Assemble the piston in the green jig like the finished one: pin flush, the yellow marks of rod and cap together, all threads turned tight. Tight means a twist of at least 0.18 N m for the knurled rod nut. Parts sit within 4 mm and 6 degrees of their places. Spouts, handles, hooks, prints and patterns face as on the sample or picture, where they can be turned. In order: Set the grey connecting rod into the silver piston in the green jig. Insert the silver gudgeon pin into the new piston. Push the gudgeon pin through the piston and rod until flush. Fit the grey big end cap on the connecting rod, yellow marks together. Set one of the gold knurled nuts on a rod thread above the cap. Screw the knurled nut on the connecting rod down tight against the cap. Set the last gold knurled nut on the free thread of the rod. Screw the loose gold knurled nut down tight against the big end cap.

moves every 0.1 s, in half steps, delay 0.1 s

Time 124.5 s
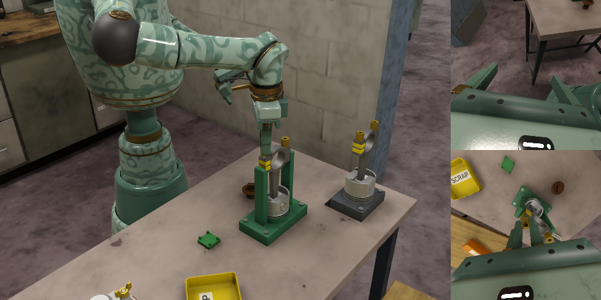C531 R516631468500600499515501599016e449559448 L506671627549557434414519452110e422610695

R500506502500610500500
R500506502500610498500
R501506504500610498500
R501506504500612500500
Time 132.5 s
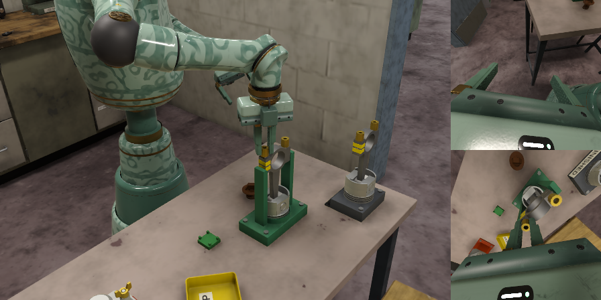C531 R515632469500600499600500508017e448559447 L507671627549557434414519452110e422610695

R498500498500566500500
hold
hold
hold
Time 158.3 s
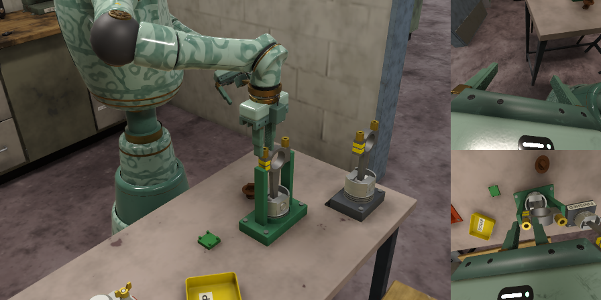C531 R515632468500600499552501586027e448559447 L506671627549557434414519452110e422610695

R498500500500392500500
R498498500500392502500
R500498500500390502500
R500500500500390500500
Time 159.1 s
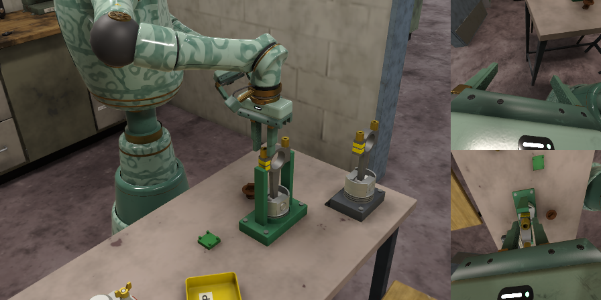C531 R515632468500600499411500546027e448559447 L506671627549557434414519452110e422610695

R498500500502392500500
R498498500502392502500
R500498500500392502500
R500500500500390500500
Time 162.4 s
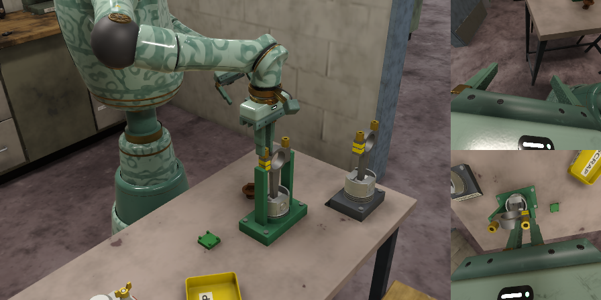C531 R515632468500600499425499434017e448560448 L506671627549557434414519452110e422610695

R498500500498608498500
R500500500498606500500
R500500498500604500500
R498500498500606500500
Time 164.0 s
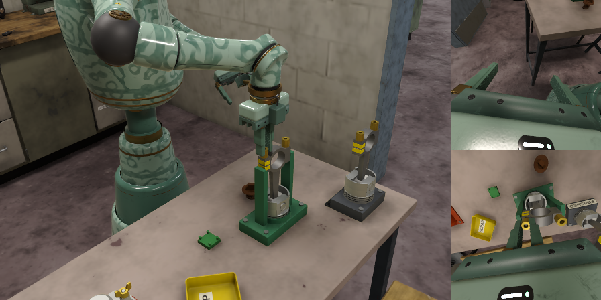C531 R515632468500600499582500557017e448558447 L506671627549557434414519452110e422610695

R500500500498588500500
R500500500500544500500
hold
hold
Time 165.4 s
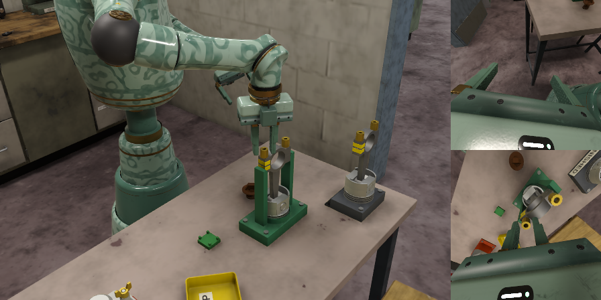C531 R515632468500600499598500522028e448559447 L506671627549557434414519452110e422610695

R500500500500408502500
R500500500500406502500
R500500500502408500500
R498500500502406500500
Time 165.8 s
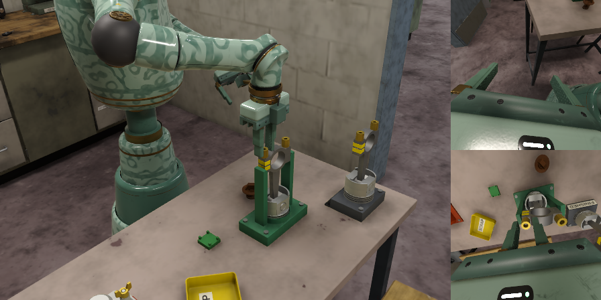C531 R515632468500600499554501584028e448559447 L506671627549557434414519452110e422610695

R498498500500408502500
R500498500500408502500
R500500500500414500500
R500500500500444500500
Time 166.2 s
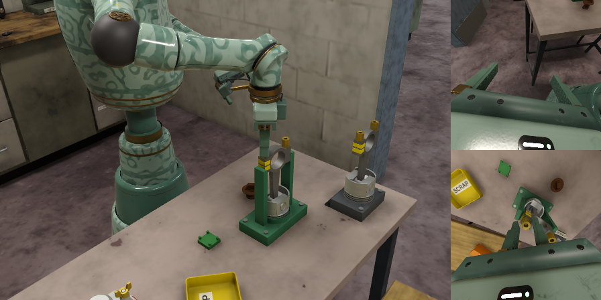C531 R515632468500600499489501599028e448559447 L506671627549557434414519452110e422610695

hold
hold
hold
R500500500500500500473
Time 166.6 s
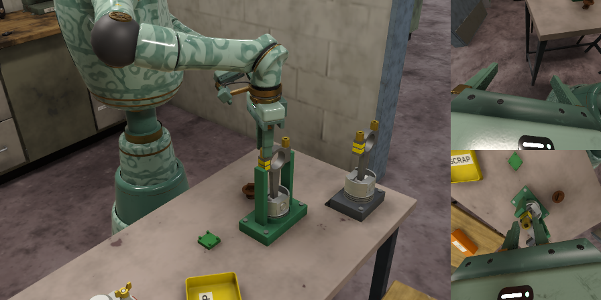C531 R515632468500600499473501596028e448559448 L506671627549557434414519452110e422610695

R500500500500506500500
R500500500500540500500
R500500500500574498500
R500500500500590498500
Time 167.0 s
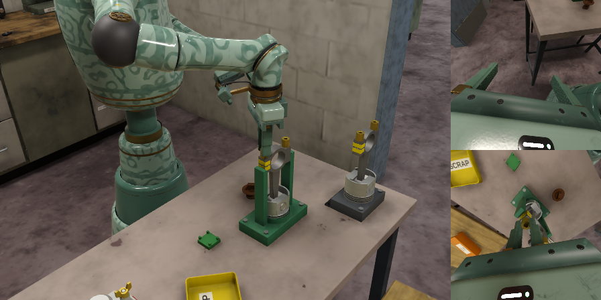C531 R515632468500600499492501600016e448559448 L506671627549557434414519452110e422610695

R500500500500596500500
R500500500500598500500
R500500500498598500500
R498500500498594500500
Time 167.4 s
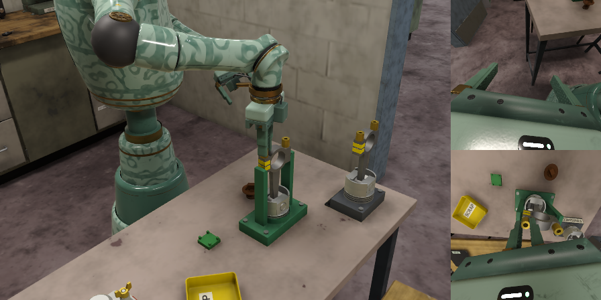C531 R515632468500600499550501587017e448559448 L506671627549557434414519452110e422610695

R500500502500594498500
R500500502500598498500
R500500502500592498500
R500500500500556500500
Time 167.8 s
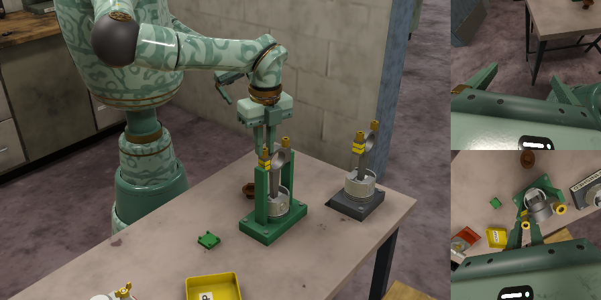C531 R515632468500600499596500527017e448559447 L506671627549557434414519452110e422610695

R500498500500520500500
hold
hold
R502498500500500500512
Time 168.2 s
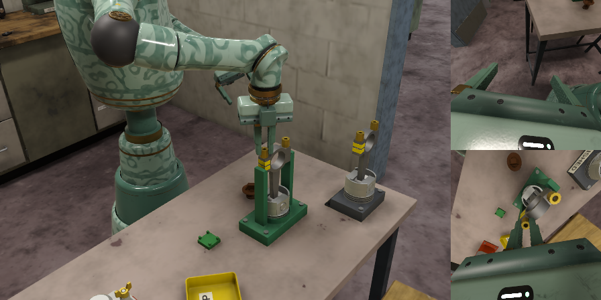C531 R515632468500600499599500511016e448559447 L506671627549557434414519452110e422610695

hold
R500500500
hold
R498500500
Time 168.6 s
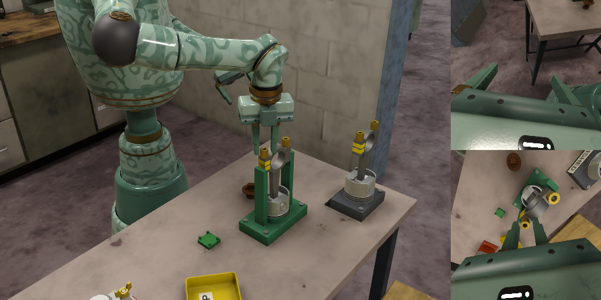C531 R515632468500600500599500511028e448559448 L506671627549557434414519452110e422610695

hold
R500498500500494500500
R500498500500462500500
R500500500500428500500
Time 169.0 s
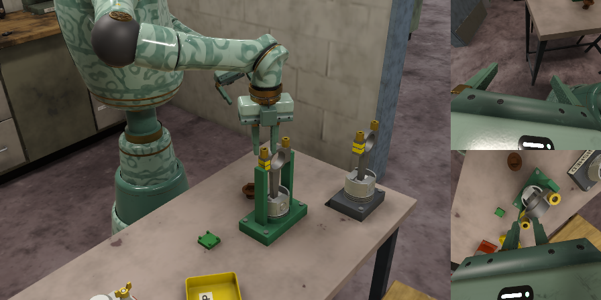C531 R515632468500600499597500522028e448559447 L506671627549557434414519452110e422610695

R498500500500412500500
R500500500500406502500
R500498500500406502500
R500500500500406500500
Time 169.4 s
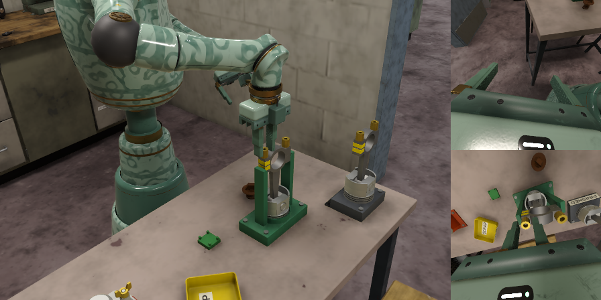C531 R515632468500600499562501578028e449559448 L506671627549557434414519452110e422610695

R500500500502406500500
R500500500502408502500
R498500500500408502500
R498498500500414500500
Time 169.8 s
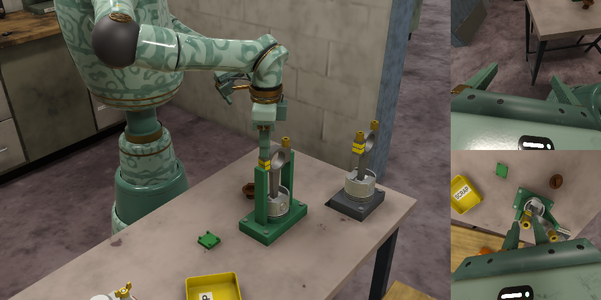C531 R515632468500600499497501600028e448560448 L506671627549557434414519452110e422610695

R500498500500446500500
R500500500500480500500
hold
hold
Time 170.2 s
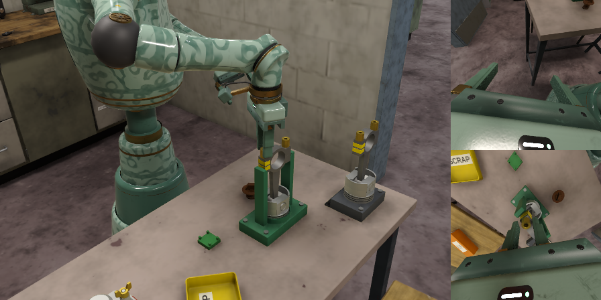C531 R515632468500600499473501596028e448560448 L506671627549557434414519452110e422610695

R500498500500500500473
hold
hold
R500498502
R500498502500508500500
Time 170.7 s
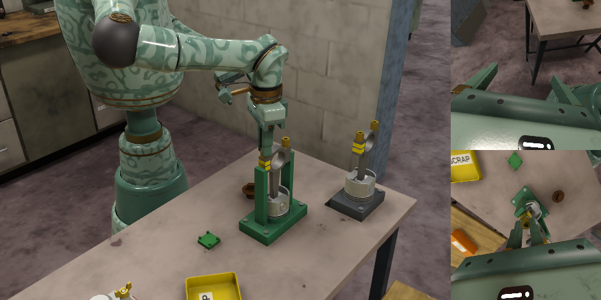C531 R515632468500600499473501596016e448560448 L506671627549557434414519452110e422610695

R500498502500540500500
R500498500500574498500
R500498500498588498500
R498498500500594500500e502494500
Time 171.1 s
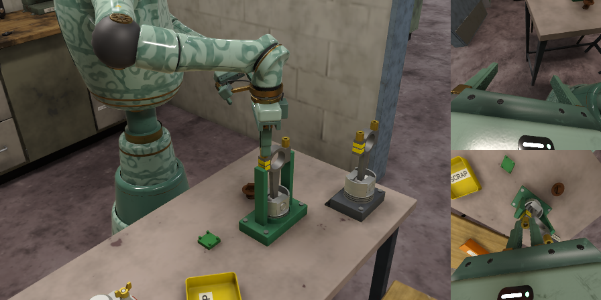C531 R515632468500600499508501600016e448560448 L507671627549557434414519452110e422610695

R498498500500598500500
R500498502500598498500
R500498502498596498500
R498500502500594500500
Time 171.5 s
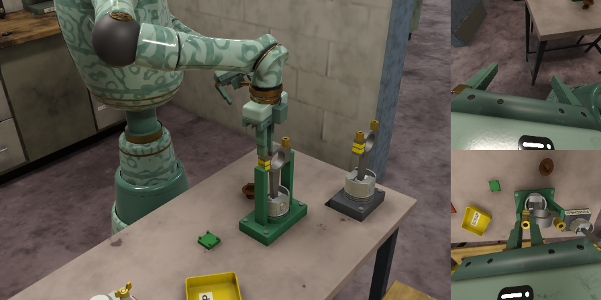C531 R515632468500600499570501571016e449559448 L506671627549557434414519452110e422610695

R500500502500596500500
R500500502500592498500
R500500502500558498500
hold
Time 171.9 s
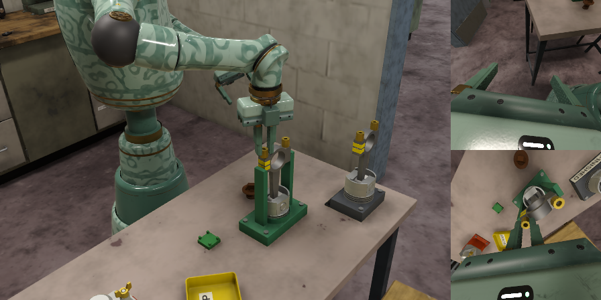C531 R515632468500600499599500514016e448559447 L506671627549557434414519452110e422610695

R502498502
hold
R502498502500500500500
hold
R502498502500504500500
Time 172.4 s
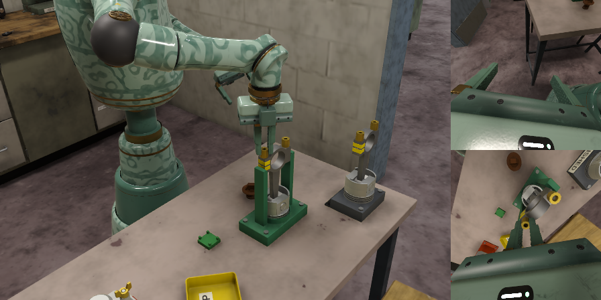C531 R515632468500600499599500510016e448559447 L506671627549557434414519452110e422610695

R502498502500528500500
R502500502500556500500
R502500502500570498500
R502500502500568498500
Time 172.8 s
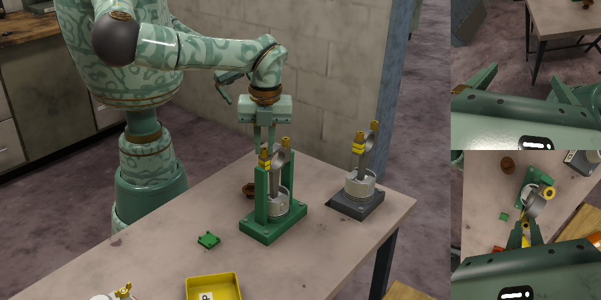C531 R515632469500600499598500478017e449559447 L506671627549557434414519452110e422610695

R502498500500546500500
R502498498500516500500
R503498495500492500500
R504498491500480500500
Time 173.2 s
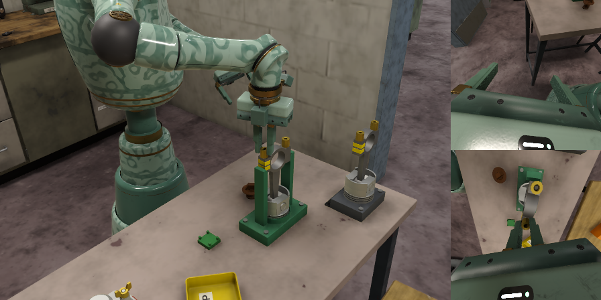C531 R515632468500600500593500463017e449559448 L506671627549557434414519452110e422610695

R503498493498484498500
R499498496498494498500
R500498498
hold
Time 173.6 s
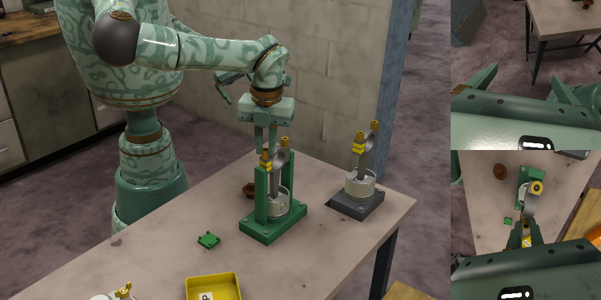C531 R516632468500600500595500469017e449559448 L506671627549557434414519452110e422610695

R500498498498500500516
hold
hold
hold
hold
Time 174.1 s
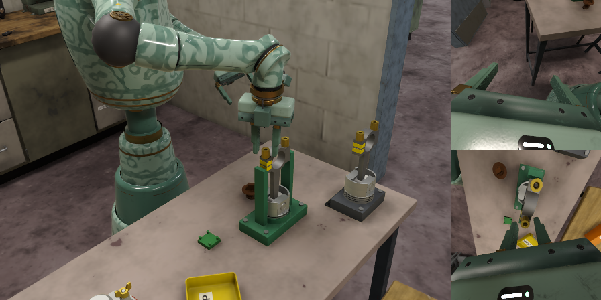C531 R516632467500600499595500469033e449559448 L506671627549557434414519452110e422610695

R500490500
R498478500
R497456505
R494436510
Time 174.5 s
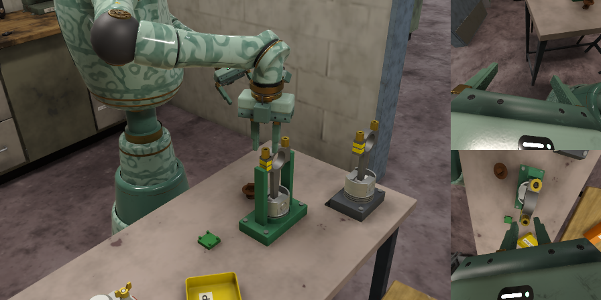C531 R515627468500600499595500469033e448557447 L506671627549557434414519452110e422610695

R479434527
R466442542
R470458539
R479474525
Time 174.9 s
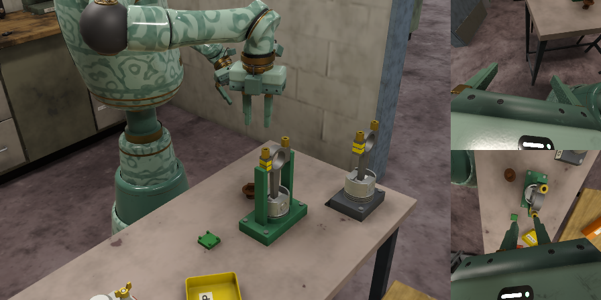C531 R511615474500600499595499469033e445553446 L506671627549557434414519452110e422610695

R490490512
R497498505
hold
hold
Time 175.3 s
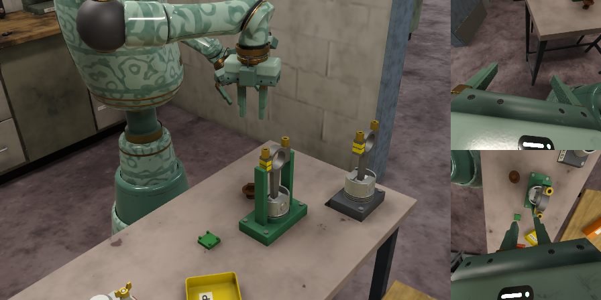C531 R509613476500600499595500469033e444551446 L507671627549557434414519452110e422610695

hold
hold
hold
hold
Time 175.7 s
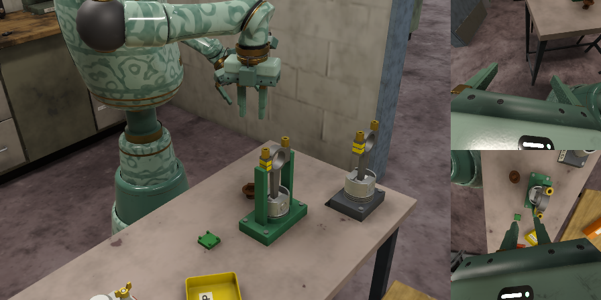C531 R509613476500600499595500469033e444551446 L506671627549557434414519452110e422610695

hold
hold
hold
hold
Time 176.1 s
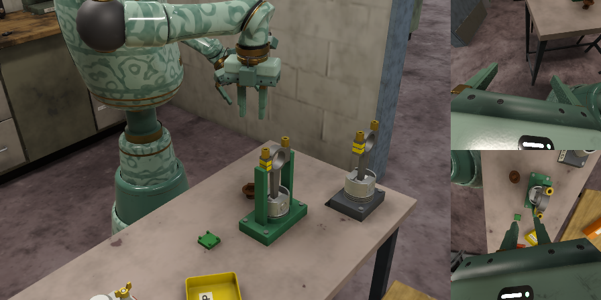C531 R509613476500600499595500469033e444551446 L506671627549557434414519452110e422610695

done
